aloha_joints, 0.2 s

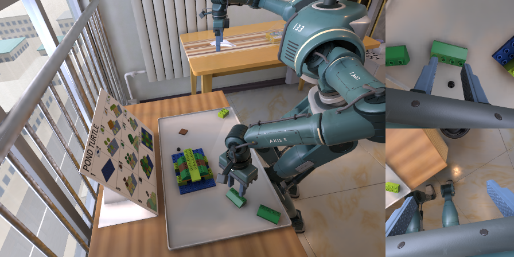R joints 97 52 -81 110 -81 102 -121, 420 -220 255, 0 0 -100, 0 -100 0, 110. L joints 33 102 -60 116 88 -62 68, 291 476 62, 0 0 -100, 77 -64 0, 37. Torso joints 342. Base. Camera 286 943 700, 20 -74 -64, -98 -19 -8
[0.569, 1.778, -1.041, 2.018, 1.533, -1.085, 1.185, 0.34, 1.691, 0.909, -1.405, 1.922, -1.408, 1.788, -2.104, 1.00, 0.342, 0.000, 0.000, 0.000]

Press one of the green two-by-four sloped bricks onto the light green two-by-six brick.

[0.556, 1.776, -1.062, 2.016, 1.519, -1.052, 1.166, 0.34, 1.691, 0.909, -1.405, 1.923, -1.409, 1.788, -2.104, 1.00, 0.342, 0.000, 0.000, 0.000]
